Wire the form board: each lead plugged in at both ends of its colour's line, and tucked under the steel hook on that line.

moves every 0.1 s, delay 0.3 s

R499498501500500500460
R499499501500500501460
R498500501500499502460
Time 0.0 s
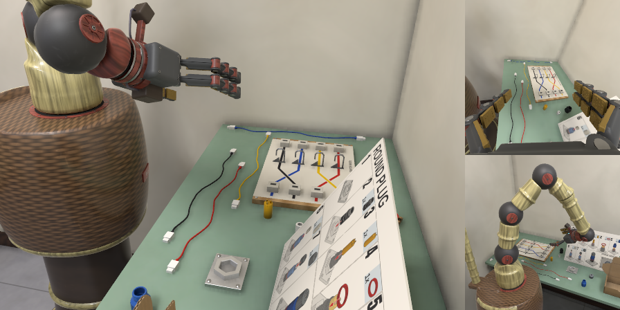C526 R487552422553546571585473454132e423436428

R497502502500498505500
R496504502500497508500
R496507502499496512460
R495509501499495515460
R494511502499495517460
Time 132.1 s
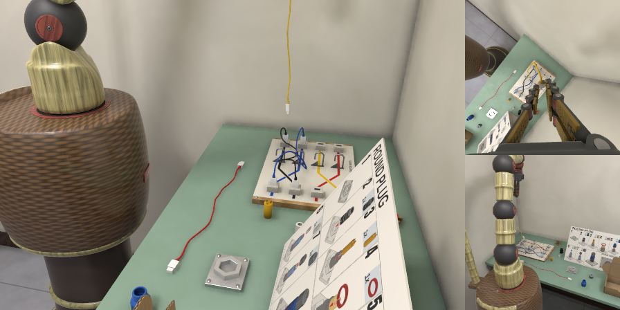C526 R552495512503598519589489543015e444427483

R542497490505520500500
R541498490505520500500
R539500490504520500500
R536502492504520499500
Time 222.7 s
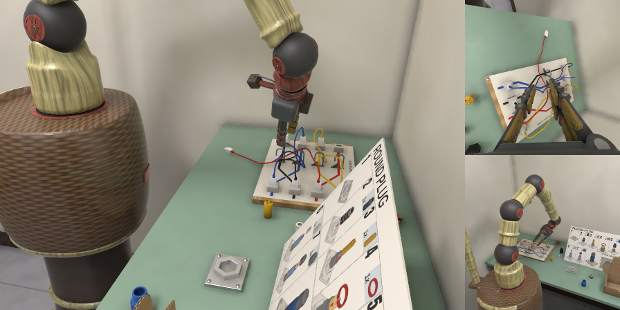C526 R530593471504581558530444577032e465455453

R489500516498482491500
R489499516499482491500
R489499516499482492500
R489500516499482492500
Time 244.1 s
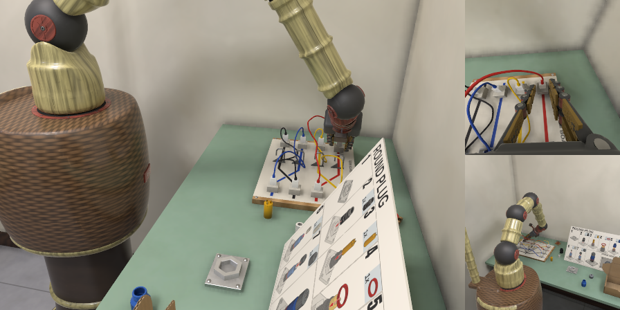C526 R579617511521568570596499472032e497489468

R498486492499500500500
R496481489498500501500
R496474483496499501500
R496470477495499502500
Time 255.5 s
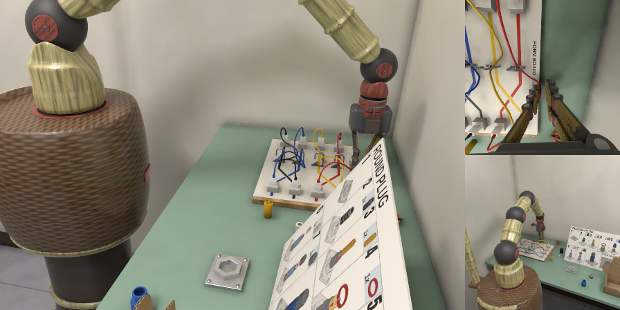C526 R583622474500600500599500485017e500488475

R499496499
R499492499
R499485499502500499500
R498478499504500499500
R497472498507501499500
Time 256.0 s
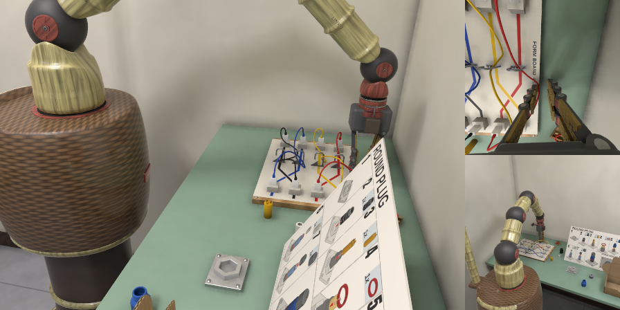C526 R583621473500600500599500485022e500487475

R495469496511502499500
R492469492515502498500
R490470489517502497500
R485474485519503497500
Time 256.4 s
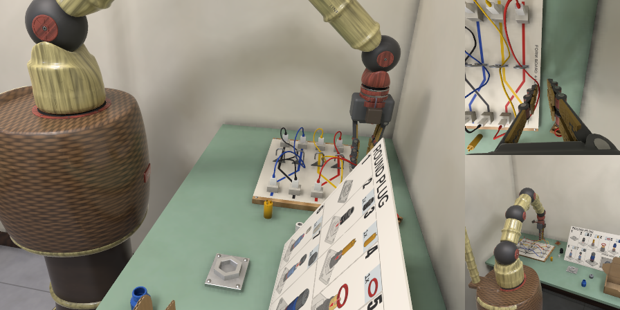C526 R583611473501600509599500484022e496480471

R482477483520503497500
R480482480519503496500
R481484480518503496500
R482487483516502497500
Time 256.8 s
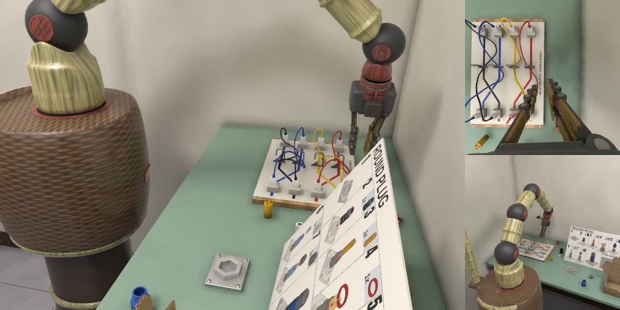C526 R578602469506595530598500481022e491473463

R485490486513501498500
R489493490509501498500
R492495494506501499500
hold
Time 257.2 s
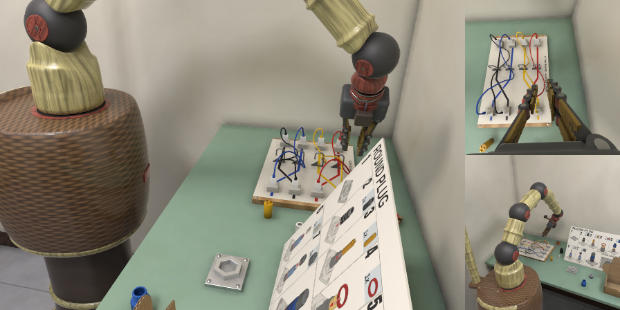C526 R571596461512585551597500478022e486470451

R498498500501500500500
hold
hold
hold
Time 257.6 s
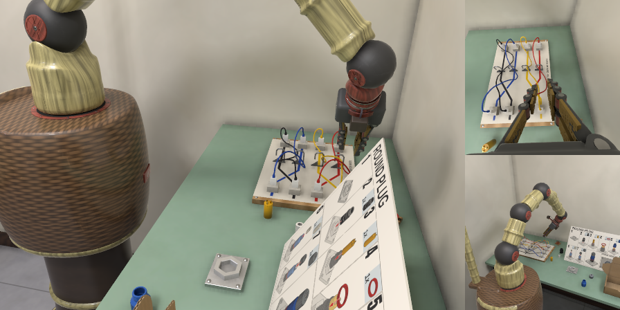C526 R569595459514581557597500477022e484470446

hold
hold
R499498501
R499498502
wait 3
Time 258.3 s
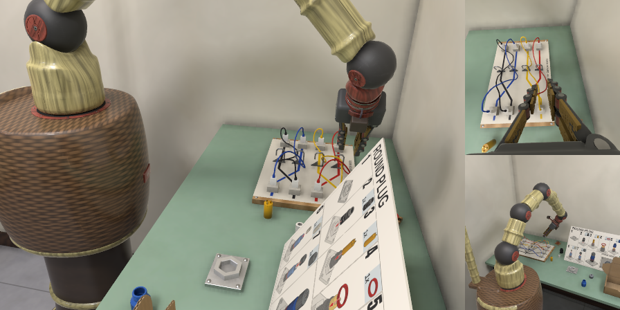C526 R569595459514581557597500477022e484470446

R497495500500501500540
R494491499500502500540
R490484498501504500540
R486478497502506499540
R480474495502508499540
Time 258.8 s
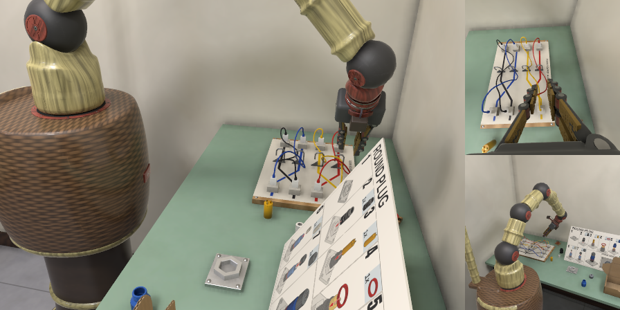C526 R569594459514581557597500476022e484470446

R473473493502509499540
R468475491502510500540
R464479490502511499540
R460485490503511499540
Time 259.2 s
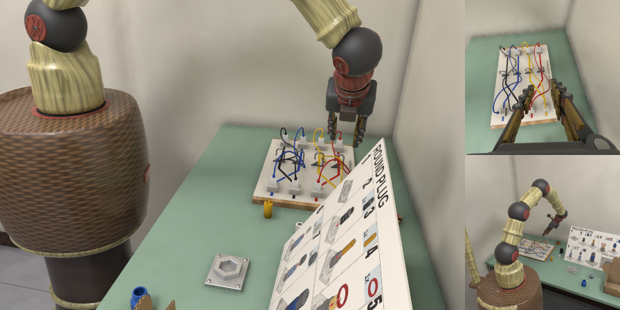C526 R564587458519579558595500468044e477462446

R458489489503510499540
R458491488502510500540
R460492488502510500540
R466492491502509500535
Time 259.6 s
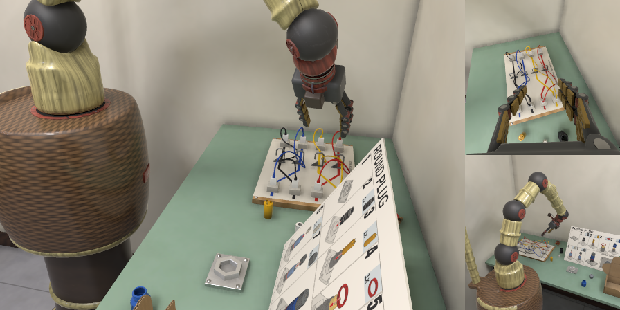C526 R549579453530577556589499454079e462450446

R472494493501506500500
R481495495500504500500
R487497497500503500500
hold
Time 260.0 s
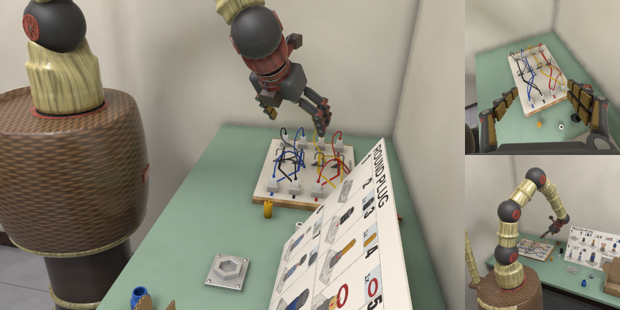C526 R533576448539575554581500441114e450443446

R497499501
R499498501
hold
hold
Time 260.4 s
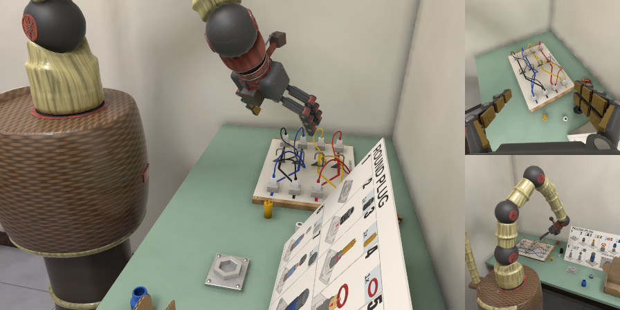C526 R528575447542574552578500437132e445441446

Re506500496
hold
hold
hold
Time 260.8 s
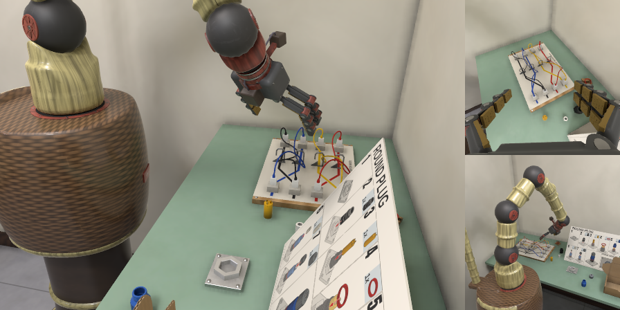C526 R528575447542575552578500438132e445441446

hold
hold
hold
hold
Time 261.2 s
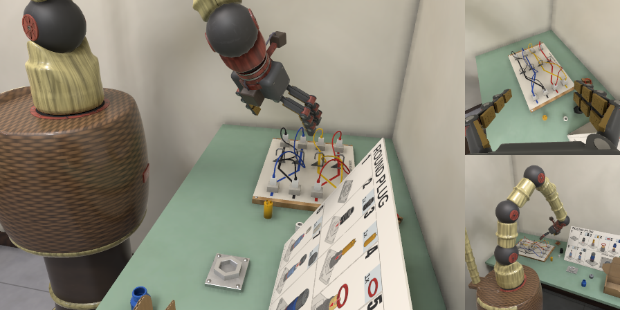C526 R528575447541575552578500438132e445441446

hold
hold
hold
hold
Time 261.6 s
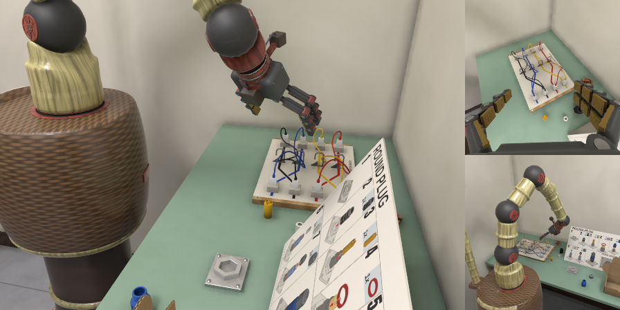C526 R528575447542575552578500438132e445441446

hold
hold
hold
hold
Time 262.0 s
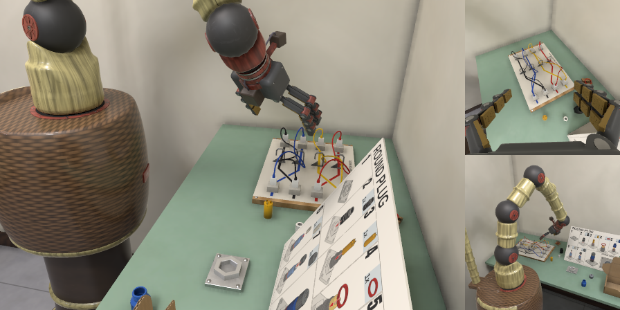C526 R528575447541575552578500438132e445441446

done
